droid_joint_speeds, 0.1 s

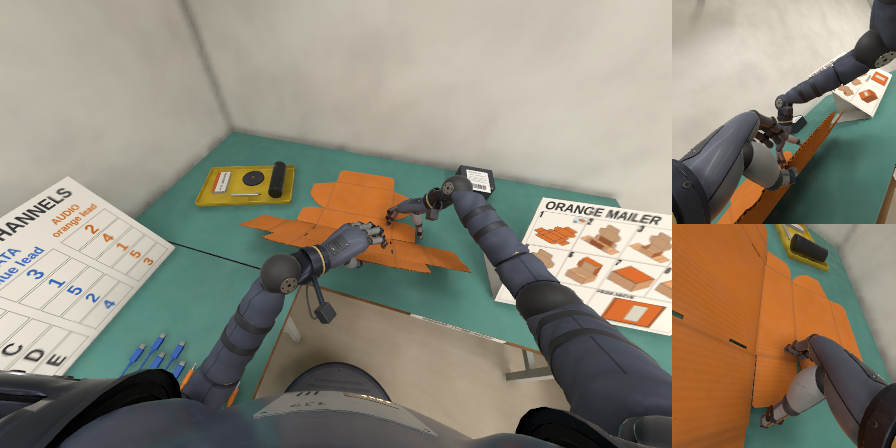R joints 44 28 -39 68 66 -72 -38, 599 -186 26, -14 -4 -99, 54 83 -11, 96, tips 15 -13 123, 21 103 125, 3 108 125, -12 107 122, -28 104 102. L joints -2 9 -30 132 31 -52 -14, 401 -57 179, 34 -54 -77, -50 59 -63, 45, tips 13 -17 124, 21 -77 125, 4 -78 125, -12 -78 122, -28 -80 109. Torso joints 726. Base. Head 5 52. Camera 123 6 631, 62 5 -78, 8 -100 0

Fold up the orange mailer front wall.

[0.00, 0.00, 0.00, 0.00, 0.00, 0.00, 0.00, 0.00, 0.000, 0.000, 0.000, 0.000, 0.000, 0.000, 0.000, 0.000, 0.000, 0.000, 0.000, 0.000, 0.000, 0.000, 0.000, 1.05, 0.08, -0.29, -0.27, -0.27, -0.53, 1.00, 0.55, 0.010, 0.002, 0.002, 0.000, 0.000, 0.000, 0.000, 0.000, 0.000, 0.000, 0.000, 0.000, 0.000, 0.000, 0.000, 0.000, 0.000, 0.000, 0.00, 0.00, 0.00]
